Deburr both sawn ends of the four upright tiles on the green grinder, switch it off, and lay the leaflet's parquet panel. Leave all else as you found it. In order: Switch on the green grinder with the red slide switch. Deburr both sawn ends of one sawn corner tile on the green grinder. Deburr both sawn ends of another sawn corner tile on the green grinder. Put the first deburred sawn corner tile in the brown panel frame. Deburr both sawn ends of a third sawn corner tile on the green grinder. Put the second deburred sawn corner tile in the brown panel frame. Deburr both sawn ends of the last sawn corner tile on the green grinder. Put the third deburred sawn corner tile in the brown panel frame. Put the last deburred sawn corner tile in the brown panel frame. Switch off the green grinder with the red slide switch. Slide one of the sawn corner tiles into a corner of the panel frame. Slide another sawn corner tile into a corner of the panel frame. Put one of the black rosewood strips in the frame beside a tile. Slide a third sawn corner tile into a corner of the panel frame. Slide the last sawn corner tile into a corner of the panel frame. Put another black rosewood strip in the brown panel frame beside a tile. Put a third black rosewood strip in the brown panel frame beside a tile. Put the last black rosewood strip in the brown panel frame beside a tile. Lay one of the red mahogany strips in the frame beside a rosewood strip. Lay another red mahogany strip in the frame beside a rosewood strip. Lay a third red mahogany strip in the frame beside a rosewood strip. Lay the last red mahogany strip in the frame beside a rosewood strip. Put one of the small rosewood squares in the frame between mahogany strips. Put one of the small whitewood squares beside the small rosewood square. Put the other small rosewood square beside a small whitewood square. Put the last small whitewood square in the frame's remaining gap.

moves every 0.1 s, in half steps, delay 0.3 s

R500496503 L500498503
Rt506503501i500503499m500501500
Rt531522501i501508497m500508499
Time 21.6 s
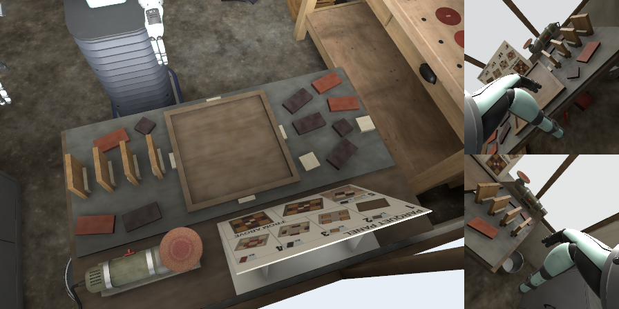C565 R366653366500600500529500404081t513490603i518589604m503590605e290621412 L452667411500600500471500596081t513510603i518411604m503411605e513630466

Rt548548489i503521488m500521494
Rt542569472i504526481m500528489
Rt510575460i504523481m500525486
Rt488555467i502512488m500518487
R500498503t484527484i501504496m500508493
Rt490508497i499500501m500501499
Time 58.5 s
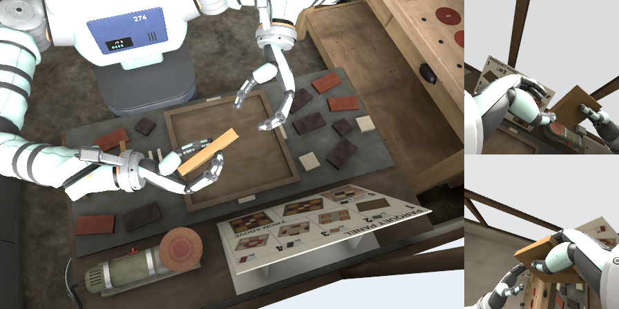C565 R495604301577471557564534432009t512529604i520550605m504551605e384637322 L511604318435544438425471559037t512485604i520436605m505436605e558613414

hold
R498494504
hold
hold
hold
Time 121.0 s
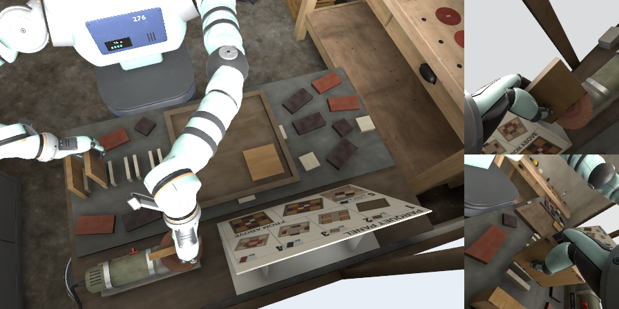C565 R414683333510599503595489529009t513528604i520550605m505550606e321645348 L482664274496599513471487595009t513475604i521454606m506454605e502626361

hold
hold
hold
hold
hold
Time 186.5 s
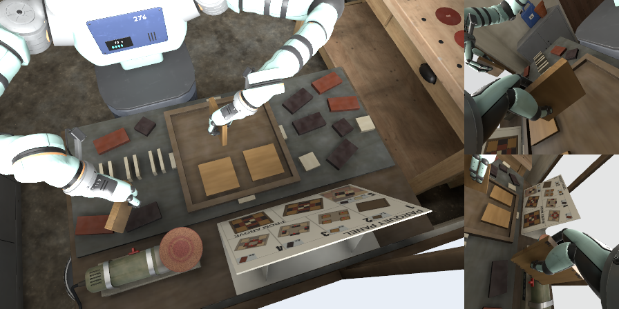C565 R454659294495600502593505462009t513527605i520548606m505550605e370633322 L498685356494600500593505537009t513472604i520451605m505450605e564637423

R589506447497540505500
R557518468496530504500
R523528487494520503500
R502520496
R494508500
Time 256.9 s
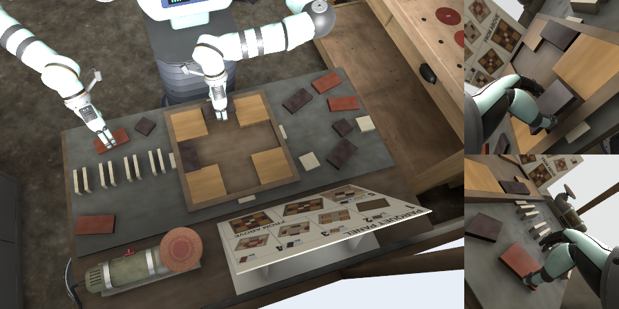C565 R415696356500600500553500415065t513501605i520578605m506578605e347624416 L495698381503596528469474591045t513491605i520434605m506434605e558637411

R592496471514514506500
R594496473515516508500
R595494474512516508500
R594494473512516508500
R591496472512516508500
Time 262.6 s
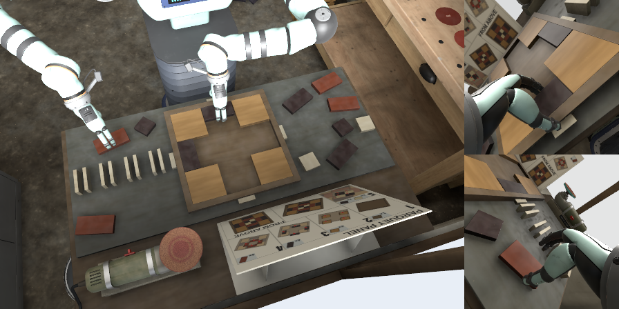C565 R413698356500600500553500415065t513501605i520578605m506578605e347623417 L494704386493597524471475592065t513499605i520422605m505421606e562644414

L507470493
L520450501499498501500
L559458512496492498500
L601476523493488495500
L622490528490482495500e587490567
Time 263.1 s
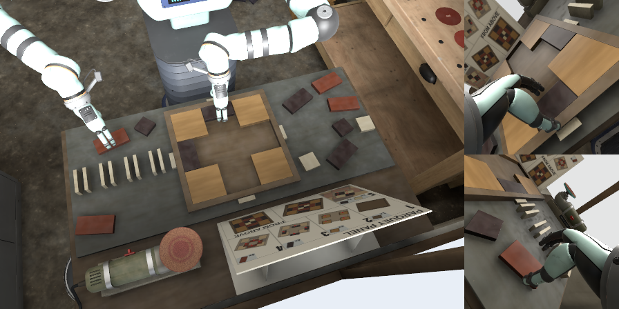C565 R413698356500600500553500415065t513501605i520578605m506578605e347623417 L496698384493597524471475592065t513499605i520422606m505422605e564640415

L624496528489476494500e584494575
L624498528488474492500e575492581
L623500527486474491500
R500498503 L622500528489474491500
L622498528489474491500
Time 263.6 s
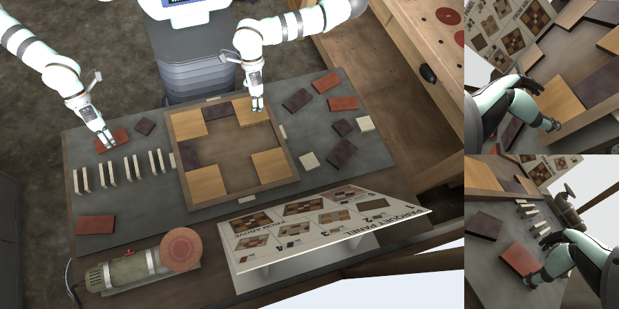C565 R413698356500600500553500415065t513501605i520578605m506578605e347623417 L527695390494599513453486587065t513499605i520422606m505422605e587636433

L611500525488478492500
L592504522491482492500
L560506513495488494500
L528506507497494497500
L508504503
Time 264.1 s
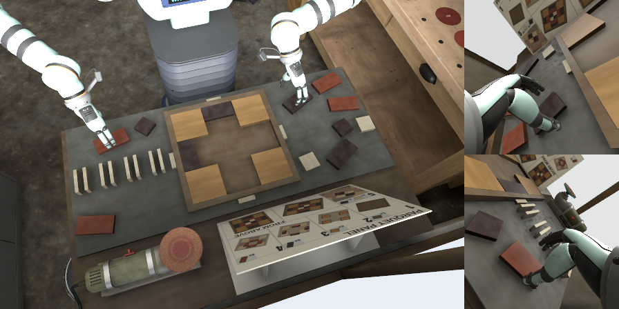C565 R413698356500600500553500415065t513501605i520578605m506578605e347624417 L557696396499600501435498576065t513499605i520422606m505422605e600633458

L501500501
hold
hold
L503514503
L504530504t500498500i500502500m500503501
L504538504t500496500i500504500m500505501
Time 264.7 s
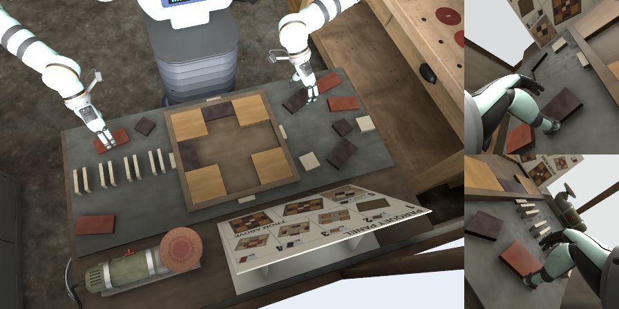C565 R413698356500600500553500415065t513501605i520578605m506578605e347624417 L561698397500600500433500574065t513499605i520422606m505422605e601633461

L503538503t500496500i500504500m500505500
L501526501t500496500i500504500m500505500
L499512501t500496500i500504500m500505500
Lt500496500i500504500m500505500
L500498503t500496500i500504500m500505500
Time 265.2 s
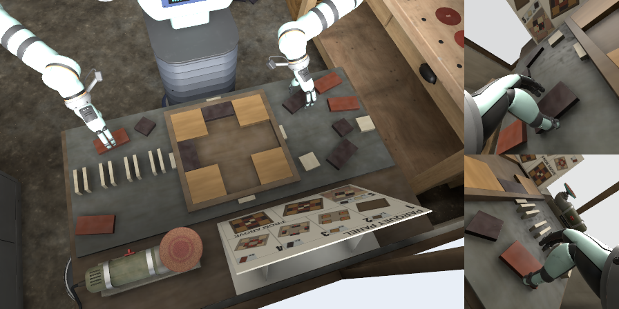C565 R413698356500600500553500415065t513501605i520578605m506578605e347624417 L562707397500600500433500574057t513496605i520426606m505427605e601639460

Lt500496500i500505500m500505500
Lt500501500i500505500m500500499
Li500505500m500499500
Lt500498500i500500499m500502500
Lt500492500i500501500m500504500
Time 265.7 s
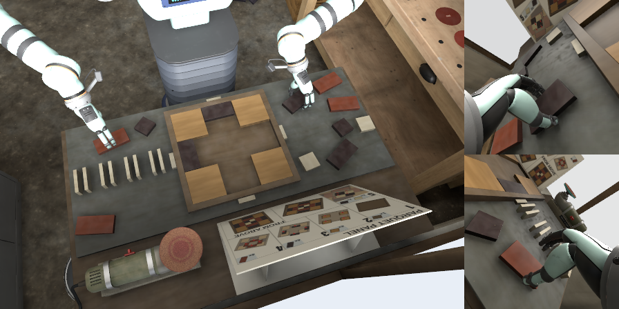C565 R413698356500600500553500415065t513501605i520578605m506578605e347624417 L561708397500600500433500574047t513492605i520432606m505433606e601639460

L500494503t501487499i499503500m500506499
L500480503i499504500
L499462499t500488499i499506499m500507498
L485444481499502499500
L468436459499506499500
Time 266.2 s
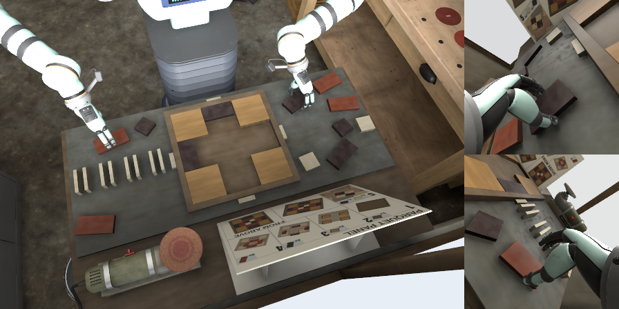C565 R413698356500600500553500415065t513501605i520578605m506578605e347624417 L561707397500600500433500574045t513491605i520433606m505433605e601638460

L450456432496510496500
L436484410493514493500
L429496400492518491500e445524399
L426498400491520490500e437524406
L426498402491520490500e437524417
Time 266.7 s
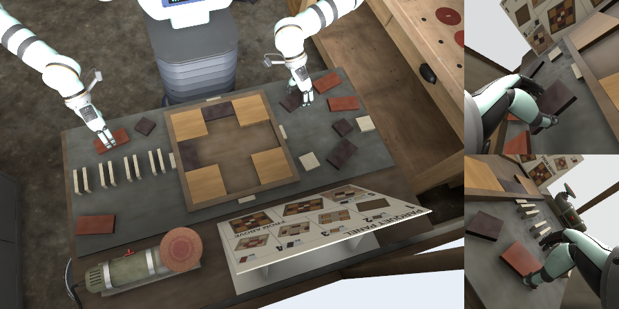C565 R413698356500600500553500415065t513501605i520578605m506578605e347624417 L553695386503600498438503578045t513491605i520434605m505434605e595637446

L427498404489520491500e431524425
L429498403489520491500e426524432
L430498401489520491500e423520438
L430500401489520491500e418518444
L430500404489520491500e415516450
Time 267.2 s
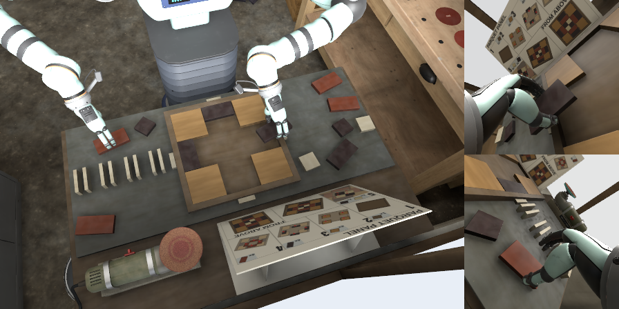C565 R413698356500600500553500415065t513501605i520578605m506578605e347623417 L534695357511599490453514587045t513491605i520434605m505434605e576642423

L437500414489518491500e419512460
L449504431491516492500e428512470
L468502456492512497500
L487504479
L497504494497502500500
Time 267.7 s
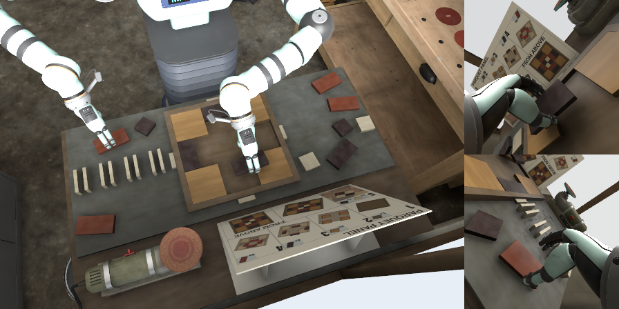C565 R413698356500600500553500415065t513501605i520578605m506578605e347623417 L516696331517597482470523593045t513491605i520434605m505434605e554645410

hold
hold
hold
L501502501499502501500
L501504501498502504500
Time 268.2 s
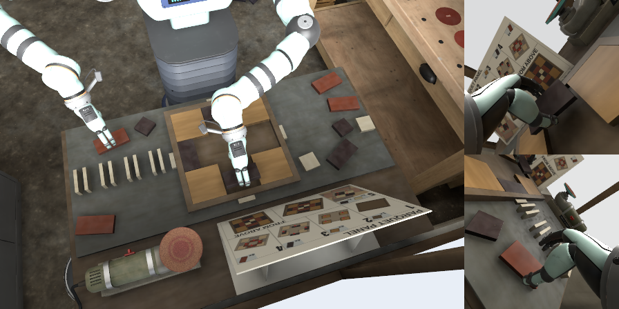C565 R413698356500600500553500415065t513501605i520578605m506578605e347623417 L512698326518596479474526593045t513491605i520434605m505434605e551646410

L504506502498502504500
L504506502
L501506501500500503500
L500508503
L497510503
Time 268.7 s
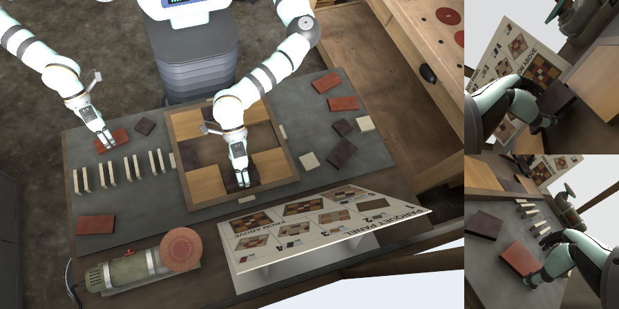C565 R413698356500600500553500415065t513501605i520578605m506578605e347623417 L512699326515596478475526593045t513491605i520434605m505434605e552648410

L497510503497500503500
L503510503495500510500
L507510505495500515500t500491499i500504500m500505499
L507506505496500514500t500497500i500501500m500502500
L505502503t500501500i500499500m500499500
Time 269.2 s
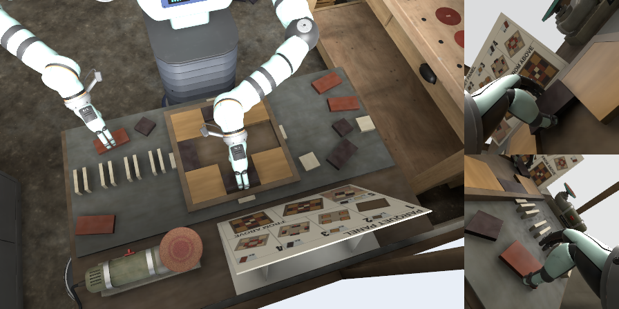C565 R413698356500600500553500415065t513501605i520578605m506578605e347623417 L512703325513596477474526593045t512491605i520434605m505434605e552650411

L503498500t500501500i500499500
L502496496t500502500i500498500m500498500
L502494493t500502500i500497500m500498500
L505492490499500501500t500505500i500493500m500493500
L506492489t500507500i500491500m500491500
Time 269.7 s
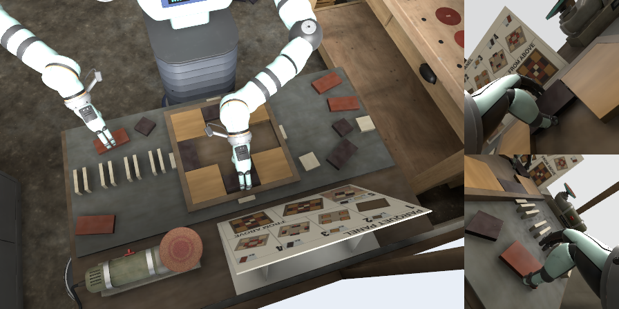C565 R413698356500600500553500415065t513501605i520578605m506578605e347623417 L513704325506597475472526592048t513493605i520432605m505432605e554652412

L508494488t500505500
L506496492
L503496497i500499500
hold
hold
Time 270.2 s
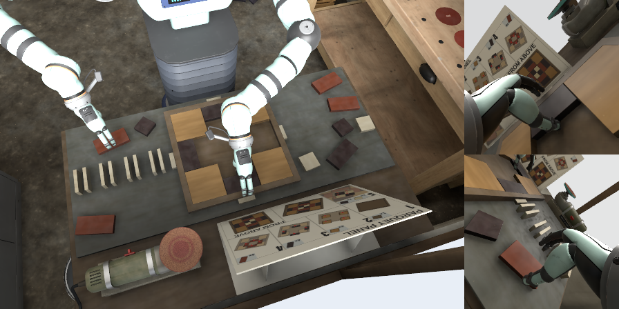C565 R413698356500600500553500415065t513501605i520578605m506578605e347623417 L514704322505597475472526592066t513501604i520423605m505423605e553651411

L498498510t500497500
L498492518t500496500
L505468514e514480501
L519448512e524466503
L558458523504494502500e549472515
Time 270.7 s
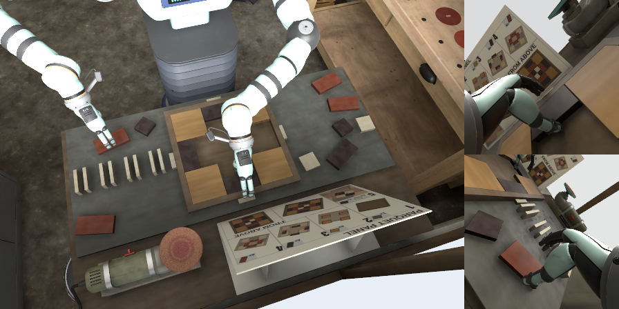C565 R413698356500600500553500415065t513501605i520578605m506578605e347624417 L513704322505597474472526592066t513501604i520422605m505423605e554651411

L600480534505488503500e571484531
L620494538510482505500e573488539
L624496539512476505500e563488540
L623498538512474505500e557488540
L621498539512474505500e553486541
